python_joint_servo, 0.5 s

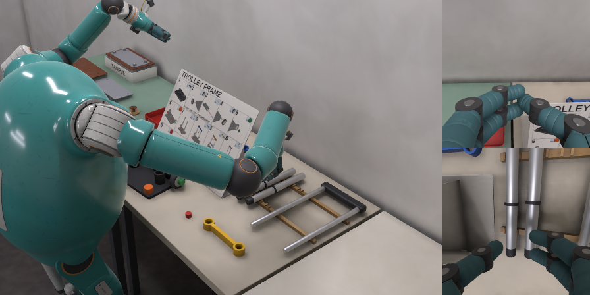R joints 53 53 -37 86 80 -87 121, 507 -247 872, 3 28 -96, 4 -96 -28, 30, tips 0 -24 146, 12 23 146, -12 23 146. L joints 49 55 -2 119 51 -95 122, 542 298 1139, 77 -9 -63, -11 -99 1, 0, tips 0 9 142, 12 2 144, -12 2 144. Torso joints 485. Base. Camera -503 -1274 1823, 54 66 -52, 77 -64 -1
right.servo_j([0.923, 0.932, -0.654, 1.502, 1.398, -1.520, 2.119])
right.gripper.move(0.030)
right.move_thumb(0.000, -0.024, 0.146)
right.move_index(0.012, 0.023, 0.146)
right.move_middle(-0.012, 0.023, 0.146)
left.servo_j([0.847, 0.966, -0.037, 2.073, 0.883, -1.660, 2.132])
left.gripper.move(0.000)
left.move_thumb(0.000, 0.009, 0.142)
left.move_index(0.012, 0.002, 0.144)
left.move_middle(-0.012, 0.002, 0.144)
torso.move(0.485)
base.move(0.000, 0.000, 0.000)

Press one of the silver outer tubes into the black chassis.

right.servo_j([1.050, 0.822, -0.664, 1.141, 1.392, -1.524, 2.010])
right.move_index(0.012, 0.023, 0.147)
right.move_middle(-0.012, 0.023, 0.147)
left.servo_j([0.846, 0.966, -0.037, 2.074, 0.884, -1.660, 2.132])
left.move_thumb(0.000, 0.014, 0.144)
left.move_index(0.012, -0.001, 0.146)
left.move_middle(-0.012, -0.001, 0.146)
